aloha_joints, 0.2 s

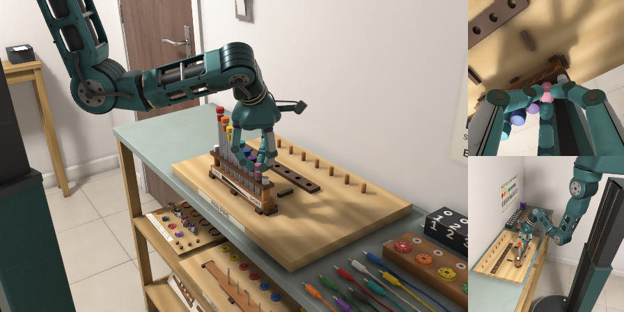R joints 57 5 100 37 -89 115, 328 -256 128, 1 -1 -100, -97 -23 -1, 11, tips 0 -12 151, 13 8 151, -12 7 151. Torso joints 845. Base. Camera -360 -800 573, 67 60 -44, 65 -76 -5
[0.986, 0.085, 1.752, 0.647, -1.545, 2.005, 0.08, 0.000, -0.012, 0.151, 0.013, 0.008, 0.151, -0.012, 0.007, 0.151, 0.845, 0.000, 0.000, 0.000]

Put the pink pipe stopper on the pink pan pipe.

[0.987, 0.085, 1.775, 0.644, -1.574, 2.025, 0.25, 0.000, 0.020, 0.127, -0.026, -0.014, 0.114, 0.027, -0.015, 0.114, 0.844, 0.000, 0.000, 0.000]
